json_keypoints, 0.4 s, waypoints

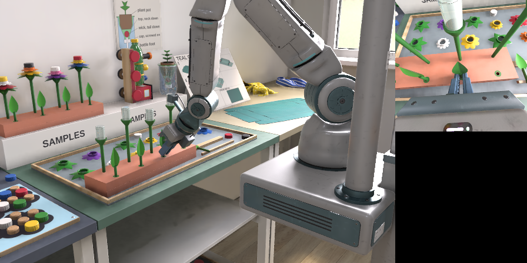R 513 134 848, 66 5 -75, 7 -100 -1, 7. Base. Camera -346 907 1267, 65 -70 -30, -73 -68 -1
{"arm": {"points": [433.7, 127.7, 937.9, 512.0, 147.1, 848.0, 513.7, 120.3, 847.8]}, "base": [0.0, 0.0, 0.000]}

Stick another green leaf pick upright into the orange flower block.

{"arm": {"points": [433.7, 127.4, 937.6, 511.5, 153.4, 847.8, 514.2, 113.5, 847.5]}, "base": [0.1, 0.0, 0.001]}
